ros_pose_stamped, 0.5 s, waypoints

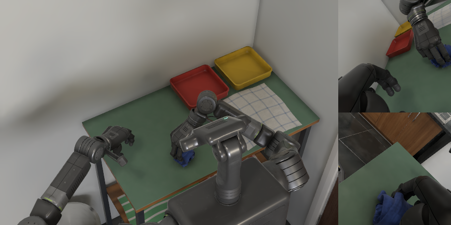R 424 -125 19, 0 2 -100, -14 99 2, 31, tips 15 22 124, 24 68 126, 6 68 126, -10 40 66, -21 39 59. L 480 80 132, 13 -23 -97, -47 84 -26, 34, tips 15 -22 125, 24 -71 125, 7 -72 125, -10 -40 66, -22 -39 59. Base. Camera -536 502 1588, 56 -33 -76, -51 -86 -1
right_pose: {position: {x: 0.4238, y: -0.1250, z: 0.0189}, orientation: {x: -0.070, y: 0.997, z: 0.012, w: 0.001}}
right_gripper: {position: 0.0314}
right_thumb: {thumb_x: 0.0149, thumb_y: 0.0220, thumb_z: 0.1245}
right_index: {index_x: 0.0239, index_y: 0.0685, index_z: 0.1259}
right_middle: {middle_x: 0.0063, middle_y: 0.0682, middle_z: 0.1258}
right_ring: {ring_x: -0.0095, ring_y: 0.0402, ring_z: 0.0657}
right_little: {little_x: -0.0211, little_y: 0.0391, little_z: 0.0595}
left_pose: {position: {x: 0.4796, y: 0.0796, z: 0.1319}, orientation: {x: -0.249, y: 0.960, z: -0.127, w: 0.036}}
left_gripper: {position: 0.0342}
left_thumb: {thumb_x: 0.0151, thumb_y: -0.0223, thumb_z: 0.1246}
left_index: {index_x: 0.0238, index_y: -0.0714, index_z: 0.1254}
left_middle: {middle_x: 0.0065, middle_y: -0.0716, middle_z: 0.1251}
left_ring: {ring_x: -0.0100, ring_y: -0.0400, ring_z: 0.0661}
left_little: {little_x: -0.0217, little_y: -0.0394, little_z: 0.0592}
base: {forward: 0.0000, left: 0.0000, turn_left: 0.000}

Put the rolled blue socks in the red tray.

right_pose: {position: {x: 0.4238, y: -0.1250, z: 0.0188}, orientation: {x: -0.069, y: 0.998, z: 0.006, w: 0.000}}
right_gripper: {position: 0.0000}
right_thumb: {thumb_x: 0.0191, thumb_y: 0.0606, thumb_z: 0.1107}
right_index: {index_x: 0.0211, index_y: 0.0431, index_z: 0.1185}
right_middle: {middle_x: 0.0053, middle_y: 0.0448, middle_z: 0.1172}
right_ring: {ring_x: -0.0095, ring_y: 0.0402, ring_z: 0.0627}
right_little: {little_x: -0.0211, little_y: 0.0391, little_z: 0.0564}
left_pose: {position: {x: 0.4793, y: 0.0795, z: 0.1323}, orientation: {x: -0.253, y: 0.959, z: -0.127, w: 0.036}}
left_gripper: {position: 0.0349}
left_thumb: {thumb_x: 0.0153, thumb_y: -0.0224, thumb_z: 0.1246}
left_index: {index_x: 0.0241, index_y: -0.0714, index_z: 0.1256}
left_middle: {middle_x: 0.0065, middle_y: -0.0718, middle_z: 0.1252}
left_ring: {ring_x: -0.0101, ring_y: -0.0400, ring_z: 0.0662}
left_little: {little_x: -0.0210, little_y: -0.0397, little_z: 0.0584}
base: {forward: -0.0002, left: -0.0002, turn_left: 0.000}
